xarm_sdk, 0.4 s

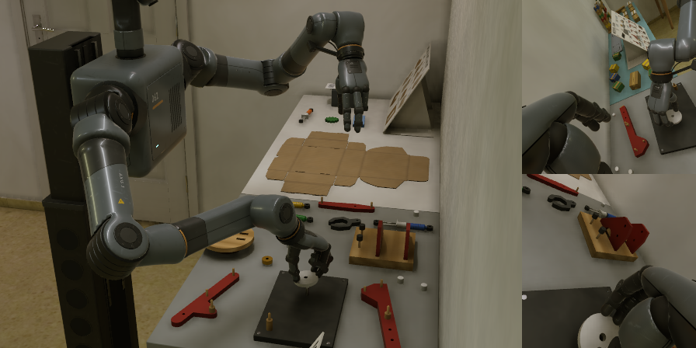R 479 -79 75, -2 1 -100, 71 71 0, 38, tips 17 18 124, 26 72 124, 6 72 125, -14 43 56. L 532 131 384, 0 0 -100, -34 94 0, 96, tips 17 13 122, 29 -106 123, 6 -107 125, -13 -40 67. Base. Camera 704 -1373 907, -23 89 -41, 97 24 -1
right.set_servo_cartesian([479.3, -79.1, 75.1, -179.8, -1.2, 135.2])
right.set_gripper_position(335)
right.move_thumb(16.8, 17.6, 123.7)
right.move_index(25.8, 72.1, 124.4)
right.move_middle(5.6, 71.8, 124.6)
right.move_ring(-13.6, 43.2, 56.1)
left.set_servo_cartesian([532.0, 131.4, 383.6, 179.9, 0.1, -159.9])
left.set_gripper_position(850)
left.move_thumb(16.8, 12.9, 121.9)
left.move_index(29.1, -106.0, 123.5)
left.move_middle(5.6, -106.9, 124.6)
left.move_ring(-13.1, -40.0, 66.6)
base.move(0.0, 0.0, 0.0)

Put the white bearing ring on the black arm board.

right.set_servo_cartesian([479.1, -79.9, 72.0, -180.0, -1.3, 135.3])
right.set_gripper_position(207)
right.move_thumb(17.8, 26.6, 122.7)
right.move_index(25.8, 69.1, 124.4)
right.move_middle(5.6, 67.2, 123.5)
right.move_ring(-13.5, 43.3, 56.0)
left.set_servo_cartesian([531.9, 131.4, 383.6, 179.9, 0.1, -159.9])
left.move_thumb(16.8, 12.6, 122.0)
left.move_ring(-13.0, -40.0, 66.5)
